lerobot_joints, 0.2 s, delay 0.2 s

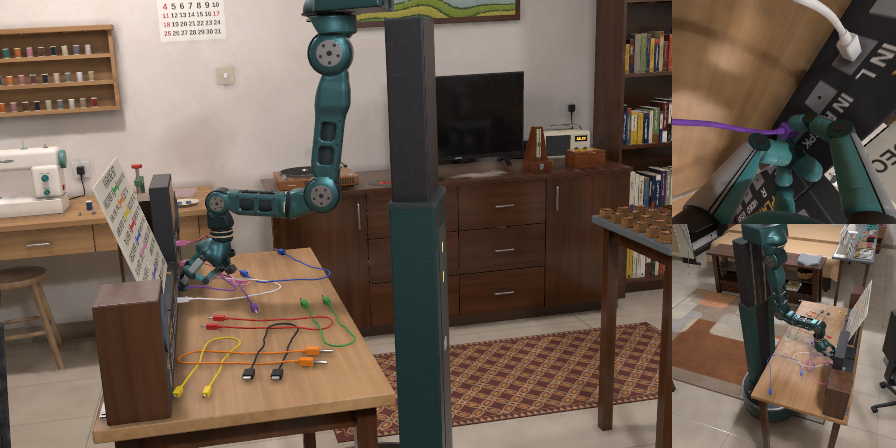R joints -10 1 95 -1 -93 -15, 488 69 35, 61 28 -74, 68 30 67, 23, tips 0 30 105, 13 7 148, -12 7 149. Torso joints 767. Base. Camera -366 1795 628, 24 -94 -23, -97 -24 -5
{"j1.pos": -9.8, "j2.pos": 1.0, "j3.pos": 94.7, "j4.pos": -0.7, "j5.pos": -93.1, "j6.pos": -14.5, "grip.pos": 15, "thumb_x.pos": 0.0, "thumb_y.pos": 29.7, "thumb_z.pos": 104.8, "index_x.pos": 12.6, "index_y.pos": 7.3, "index_z.pos": 148.5, "middle_x.pos": -12.5, "middle_y.pos": 7.2, "middle_z.pos": 148.9, "t1.pos": 767.1, "forward.pos": 0.0, "left.pos": 0.0, "turn_left.pos": 0.0}

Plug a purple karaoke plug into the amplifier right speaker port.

{"j1.pos": -9.6, "j2.pos": 0.0, "j3.pos": 95.9, "j4.pos": -0.6, "j5.pos": -92.5, "j6.pos": -14.9, "grip.pos": 5, "thumb_x.pos": 0.0, "thumb_y.pos": 29.7, "thumb_z.pos": 106.0, "index_x.pos": -4.5, "index_y.pos": -2.2, "index_z.pos": 138.2, "middle_x.pos": 5.0, "middle_y.pos": -2.5, "middle_z.pos": 138.3, "t1.pos": 767.1, "forward.pos": 0.3, "left.pos": 0.0, "turn_left.pos": 0.0}
